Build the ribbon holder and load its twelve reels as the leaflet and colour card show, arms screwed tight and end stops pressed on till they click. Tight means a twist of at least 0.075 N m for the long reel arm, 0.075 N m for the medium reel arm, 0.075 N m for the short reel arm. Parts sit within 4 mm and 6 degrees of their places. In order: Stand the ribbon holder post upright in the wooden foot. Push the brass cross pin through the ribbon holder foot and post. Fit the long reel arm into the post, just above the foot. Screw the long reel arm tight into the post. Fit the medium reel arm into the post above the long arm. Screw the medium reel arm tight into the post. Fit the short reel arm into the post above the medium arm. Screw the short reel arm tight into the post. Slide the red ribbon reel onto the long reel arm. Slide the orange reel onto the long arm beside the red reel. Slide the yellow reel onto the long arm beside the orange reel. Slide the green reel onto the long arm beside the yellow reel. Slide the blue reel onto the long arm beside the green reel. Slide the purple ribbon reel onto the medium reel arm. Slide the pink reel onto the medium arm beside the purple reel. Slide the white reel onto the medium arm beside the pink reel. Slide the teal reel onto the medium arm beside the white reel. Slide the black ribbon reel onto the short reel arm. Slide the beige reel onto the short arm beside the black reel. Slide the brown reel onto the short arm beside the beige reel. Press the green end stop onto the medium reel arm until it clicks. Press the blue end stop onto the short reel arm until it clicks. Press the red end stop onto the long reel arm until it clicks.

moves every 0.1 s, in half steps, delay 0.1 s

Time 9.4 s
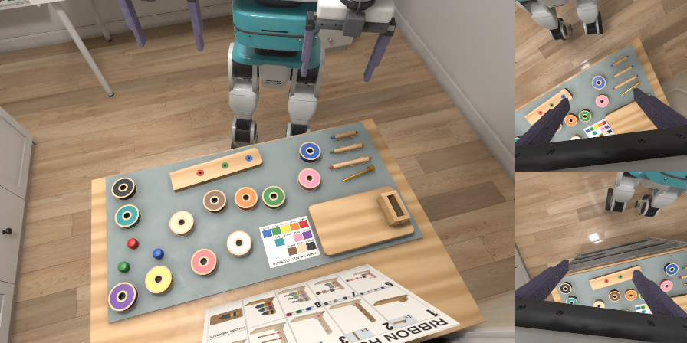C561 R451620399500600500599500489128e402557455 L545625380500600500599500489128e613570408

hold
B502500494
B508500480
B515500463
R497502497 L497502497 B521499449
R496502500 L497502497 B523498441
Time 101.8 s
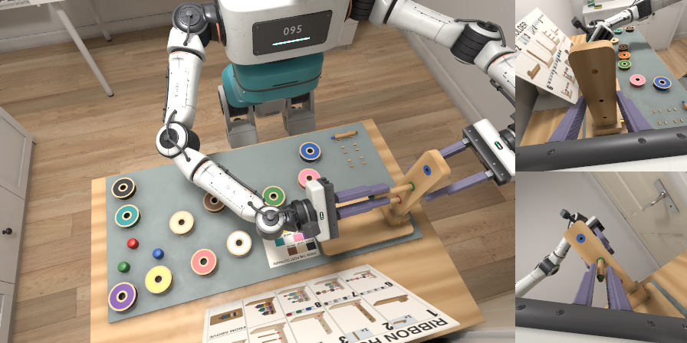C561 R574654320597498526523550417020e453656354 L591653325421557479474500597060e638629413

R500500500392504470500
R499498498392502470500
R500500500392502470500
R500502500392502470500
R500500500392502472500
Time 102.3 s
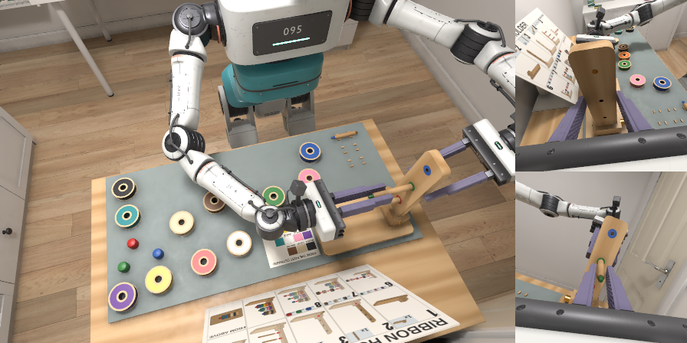C561 R574654320597498526521448417020e456662356 L591653325421557479474500597060e638629413

R499500498401502473490
R500500500438500483500
R500502500478500494500
R501500502
hold
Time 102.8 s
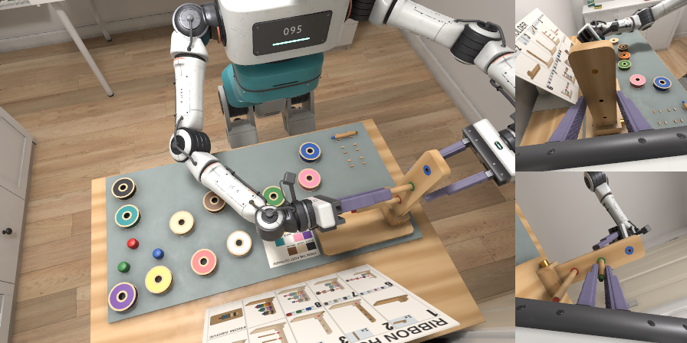C561 R574654320597498526511414451013e458664358 L591653325421557479474500597060e638630413

R501500502500500500497
R501500502500500500497
R501500502500500500506
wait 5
R501500502547498513500e493488494
R501500502591498524500
R501500502608498530500
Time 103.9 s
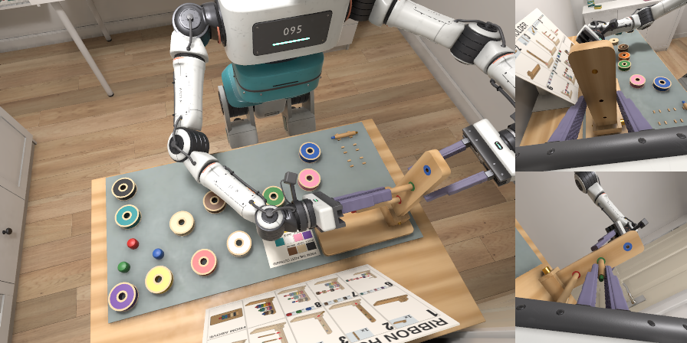C561 R574654320597498525518436426013e456662357 L591653325420557479474500597060e638630413

R501500502608498530500
R501500502608496528500
R500498500608496528500
R502498499608498530500e489472489
R502500499608498530500
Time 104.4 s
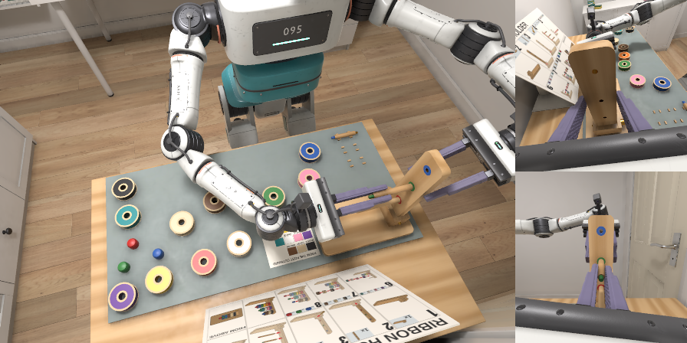C561 R574654320597498526525535410013e454657354 L591653325420557479474500597060e638630413

R500500500608498530500
R500500500608498530500
R502500499608498530500
R502500499607496531500
R502500499607496531500
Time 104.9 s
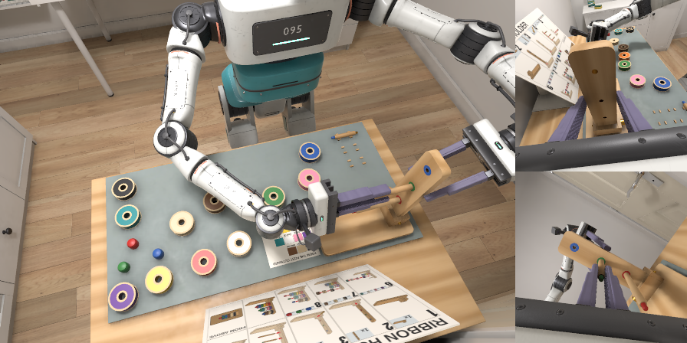C561 R574654321597498526506599486013e452651352 L591653325421557479474500597060e638629413

R502500499608498530500e497472493
R502502499608498530500
R502502499607498531500
R502502499607498531500
R502502499608498530500
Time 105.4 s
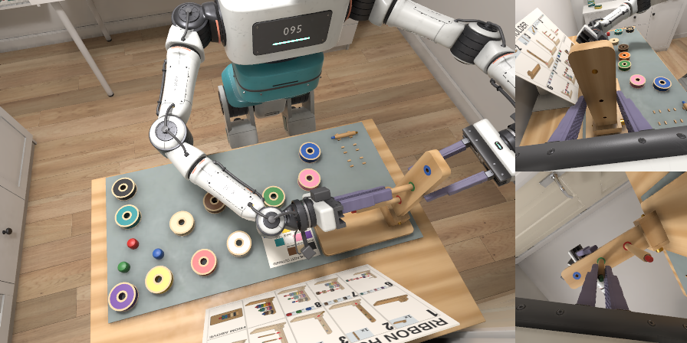C561 R574654320597498526481561577013e452644351 L591653325421557479474500597060e638629413

R502502499608498530500e500470496
R502502499607498531500
R503502501607498531500
R501502502601498527510
R501502502564498516507
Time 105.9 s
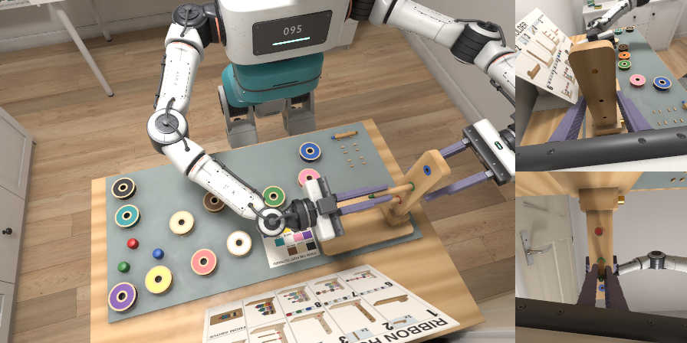C561 R574654320597497525476463590013e452637349 L591653325421557479474500597060e638629413

hold
hold
R499500498491500499500
R499500498454500489500
R500498500414502476500
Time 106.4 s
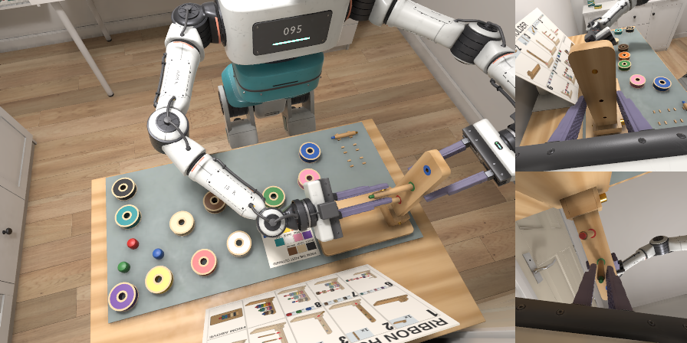C561 R574654320597498526475468591020e452637349 L591653325421557479474500597060e638629413

R500500500396502470500e497520503
R500500500392502472500
R500500500392504472500
R500500500392504470500
R499500498392502470500
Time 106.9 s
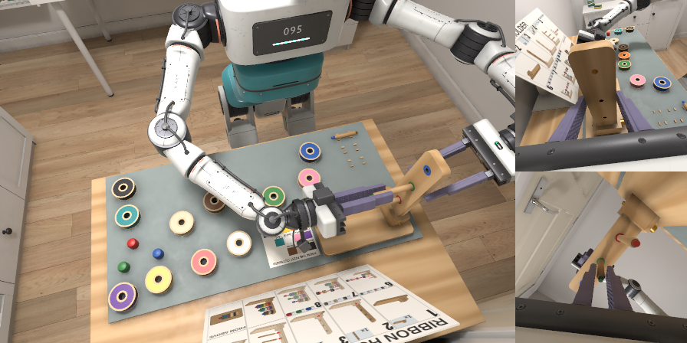C561 R574654321597498525482566573020e451644351 L591653325421557479474500597060e638629413

R500500500392502470500
R500500500393502469500
R500500500393502469500
R500500500392502472500e502518506
R500500500392504472500
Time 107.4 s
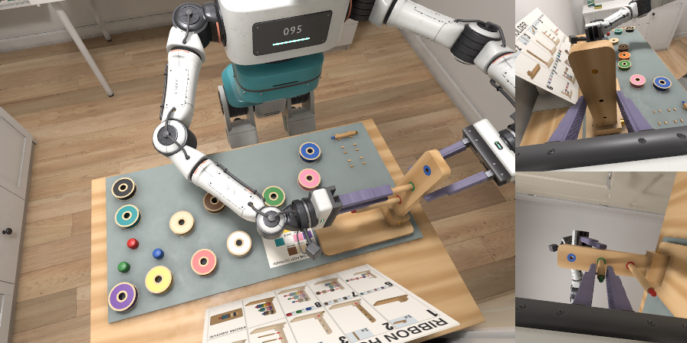C561 R574654321597498526507598481020e452651352 L591653325421557479474500597060e638629413

R500500500392504470500
R500502500392502470500
R500500500393502469500
R500500500394502471500e509516505
R500500500392502472500
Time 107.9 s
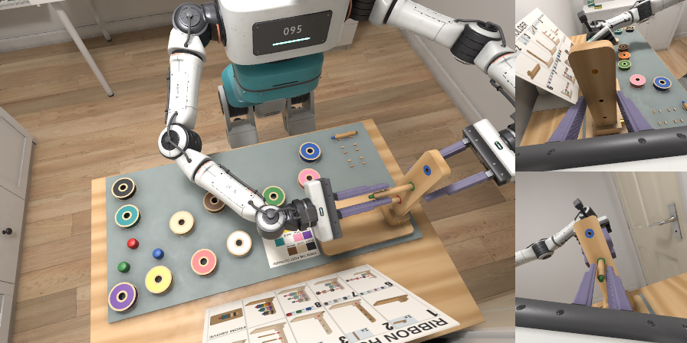C561 R574654321597498525525531408020e454657355 L591653325421557479474500597060e638629413

R500500500392502470500
R500500500392502470500
R500500500392502472500
R499500498392502472500
R499500498399502473480
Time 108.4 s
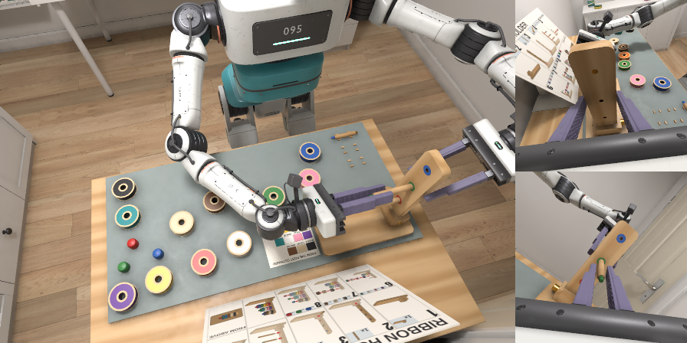C561 R574654320597498526516425436020e457662357 L591653325421557479474500597060e638629413

R500500500438502483500
R501500502478500494500
hold
hold
hold
hold
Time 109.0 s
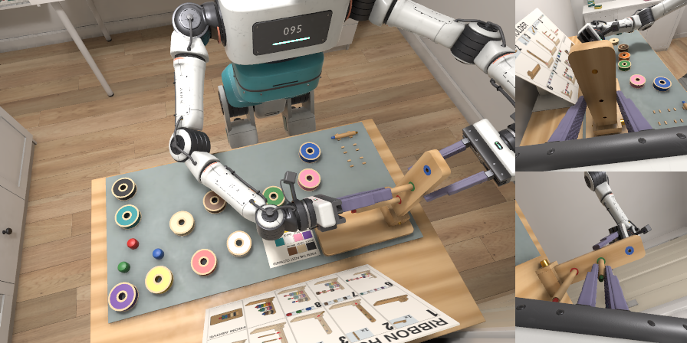C561 R574654320597498525511414451013e457664358 L591653325421557479474500597060e638629413

R501500502543498510500
R501500502586498522500e489482489
R501500502599496527500
R501500502601496527500
R501500502601498527500
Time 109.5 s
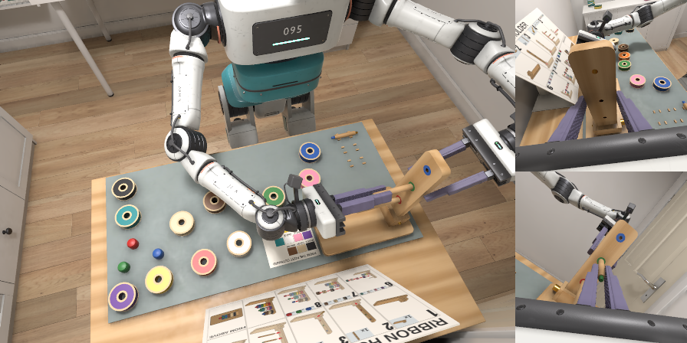C561 R574654320597498526524468408013e455660356 L591653325421557479474500597060e638629413

R501500502601498527500
R503500501598498526500
R502500499598498526500
R502500499601498527500
R502500499601498527500e492476492
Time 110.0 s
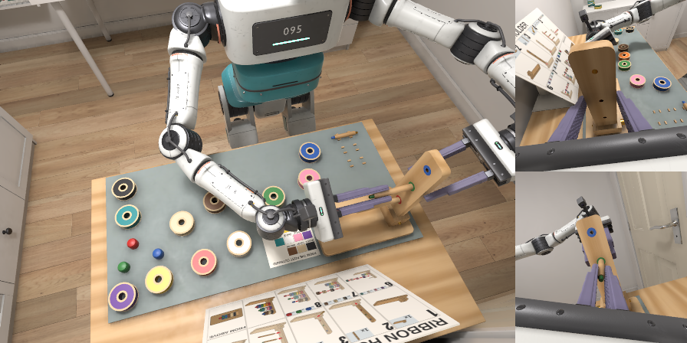C561 R574654321597498526522561424013e453655354 L591653325421557479474500597060e638629413

R502500499601498527500
R502500499601498527500
R502500499601498527500
R502500499596498526500
R502500499571500520500
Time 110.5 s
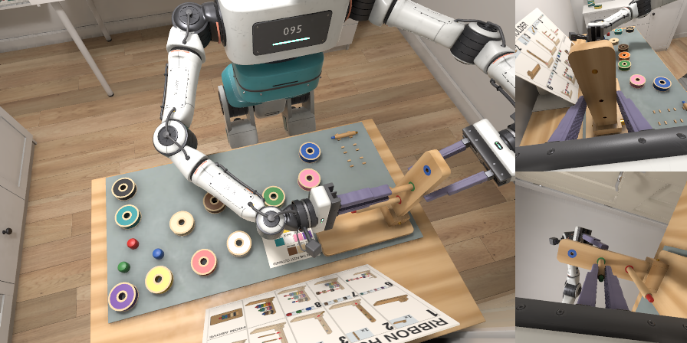C561 R574654321597497526501600506013e452650352 L591653325421557479474500597060e638629413

R502500499545500513500
R502500499535500511500
R502502499533500510500
R502502499532500508500
R502502499537500510500e500484496
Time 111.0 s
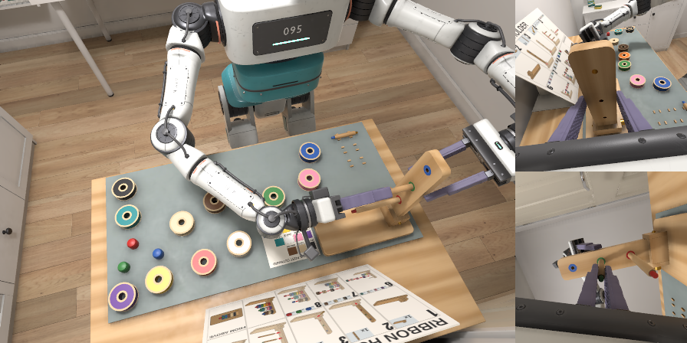C561 R574654321597497526490589545013e452647351 L591653325421557479474500597060e638629413

R502502499562500517500
R502502499586498524500
R502502499597498528500
R503502501599498527500
R503502501599498527500
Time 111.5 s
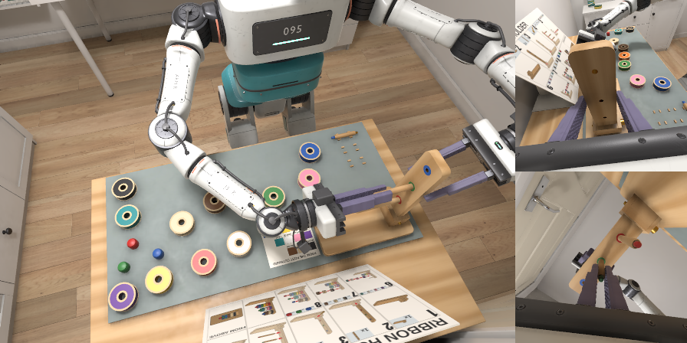C561 R574654320597497526477532592013e452642350 L591653325421557479474500597060e638629413

R503502501599498529500
R503502501601498528500
R500500500482500494500 L500500500
hold
hold
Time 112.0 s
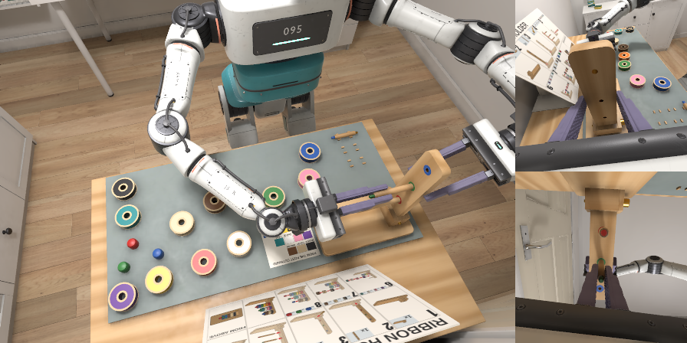C561 R574654320597498526474502597013e452640350 L591653325421557479474500597060e638629413

hold
hold
R500498500532500508500
R500498500564498516500
R500498500576498520500
R500500500577498522500
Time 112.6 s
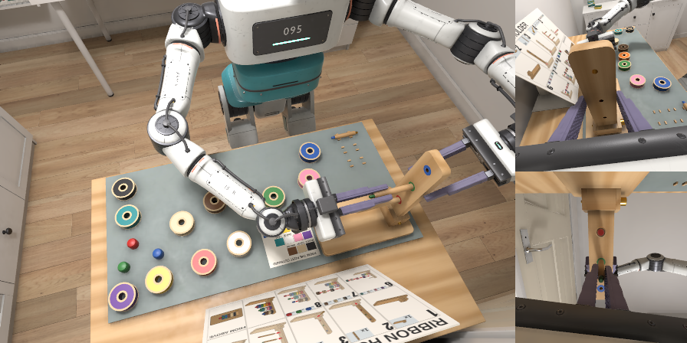C561 R574654320597498526475471592013e452638350 L591653325421557479474500597060e638629413

R500500500577498522500
R500500500571498520511e506478498
R500500500544500512500
R500500500517500504500
hold
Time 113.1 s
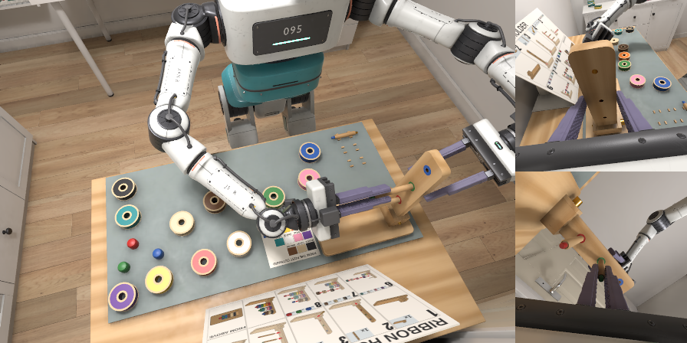C561 R574654320597498525482423562013e453634349 L591653325421557479474500597060e638629413

hold
hold
R496500500
R478502494
R457502490496500500500
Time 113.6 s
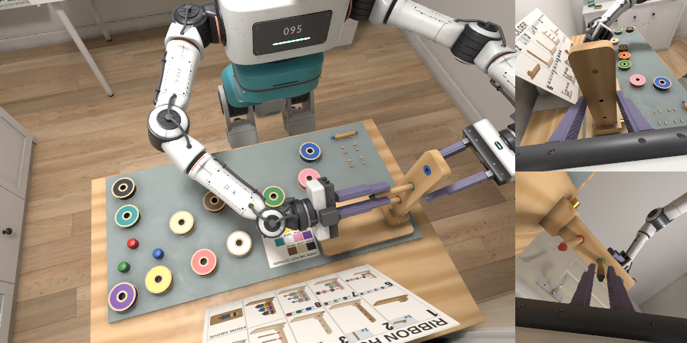C561 R571654320597498525482423562024e452634349 L591653325420557479474500597060e638629413

R443506494485498500500
R443508505470496500500
R466514523448494500500
R492520543428490500500
R506524554415488499500
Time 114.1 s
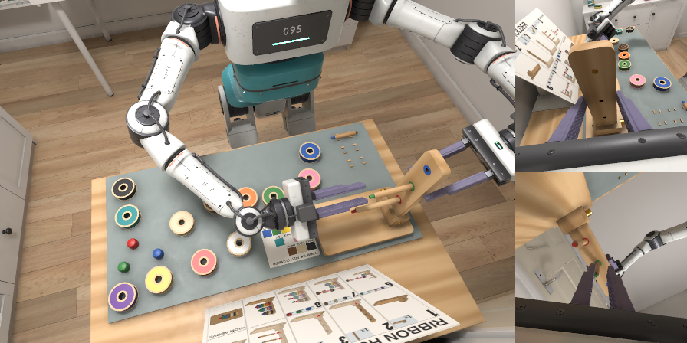C561 R562657324596508528479452585024e441632351 L591653325421557479474500597060e638629413

R510524559408486498500
R513524560405482497500
R513526560405478497500e490474502
R511526563408474498500e498464501
R511526563409470500500e506462499
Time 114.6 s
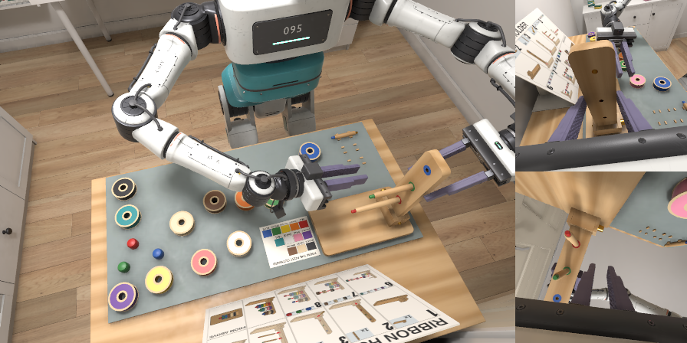C561 R565664341591531528462534586024e437625352 L591653325421557479474500597060e638629413

R511526561411464501500
R511524561413460500500
R511526561415456499500
R511526561418452500500
R511524561420448501500
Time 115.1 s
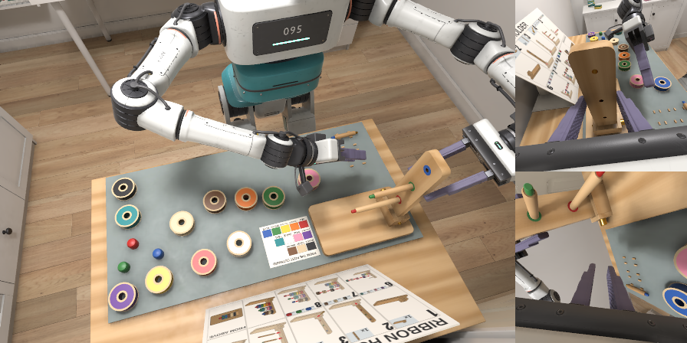C561 R568671357580554526442580515024e443614351 L591653325421557479474500597060e638630413

R509524561421446503500
R508524560423442503500
R508524560427438503500
R508524560433434505500
R508524560435432506500
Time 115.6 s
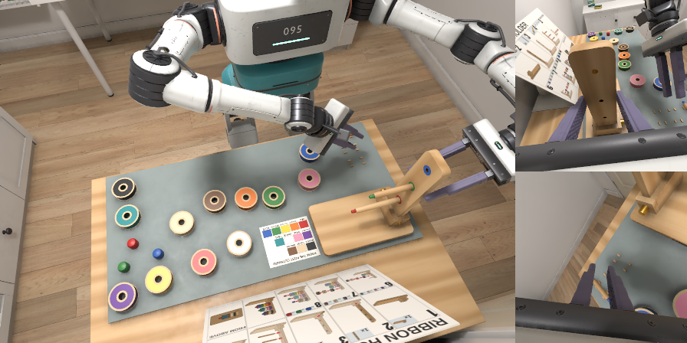C561 R571677374565573522457558431024e458599354 L591653325421557479474500597060e638630413

R508522560437428505500
R508522560440428508503
R506520554447432508500
R506516545455440506500
R505512533467456505500
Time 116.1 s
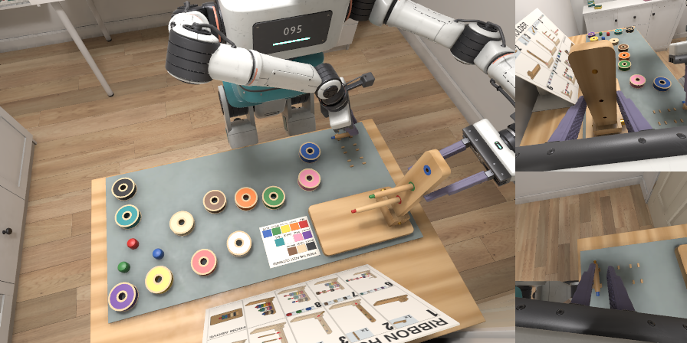C561 R573683388547587514514509401025e476592360 L591653325421557479474500597060e638630413

R504508520480474504500
R500504511490488502500
hold
hold
R500500500502500499500
